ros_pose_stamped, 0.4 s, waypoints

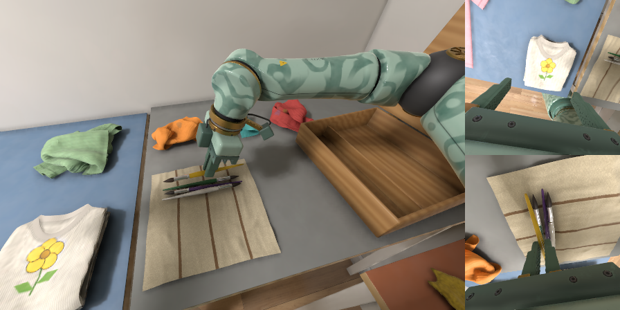R 514 -36 56, -1 33 -94, -100 -5 -1, 9. L 415 304 206, 0 0 -100, 0 -100 0, 110. Base. Head -14 46. Camera 236 -20 382, 68 -17 -72, -25 -97 0
right_pose: {position: {x: 0.5137, y: -0.0355, z: 0.0558}, orientation: {x: -0.713, y: 0.680, z: 0.119, w: 0.120}}
right_gripper: {position: 0.0095}
left_pose: {position: {x: 0.4148, y: 0.3043, z: 0.2056}, orientation: {x: -1.000, y: -0.001, z: 0.000, w: 0.000}}
left_gripper: {position: 0.1100}
base: {forward: 0.0000, left: 0.0000, turn_left: 0.000}
head: {pan: -0.251, tilt: 0.798}

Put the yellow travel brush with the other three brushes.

right_pose: {position: {x: 0.5090, y: -0.0284, z: 0.0433}, orientation: {x: -0.696, y: 0.698, z: 0.116, w: 0.123}}
right_gripper: {position: 0.0068}
left_pose: {position: {x: 0.4148, y: 0.3044, z: 0.2055}, orientation: {x: -1.000, y: -0.001, z: -0.001, w: 0.000}}
base: {forward: 0.0002, left: 0.0000, turn_left: 0.000}
head: {pan: -0.248, tilt: 0.799}
